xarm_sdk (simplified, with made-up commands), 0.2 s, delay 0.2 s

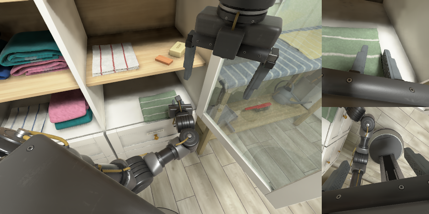R 383 55 443, 0 0 -100, 0 -100 0, 110. L 659 231 33, 79 50 -36, 53 -85 0, 30. Camera 119 37 644, 58 31 -76, 48 -88 0
right.set_servo_cartesian([382.8, 55.1, 443.0, -180.0, 0.0, 0.0])
right.set_gripper_position(850)
left.set_servo_cartesian([658.5, 231.1, 32.6, -179.6, -69.2, 31.6])
left.set_gripper_position(235)

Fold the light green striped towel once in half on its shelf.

right.set_servo_cartesian([382.7, 55.2, 442.7, -180.0, 0.0, 0.0])
left.set_servo_cartesian([660.6, 227.8, 32.2, -179.6, -69.9, 31.1])
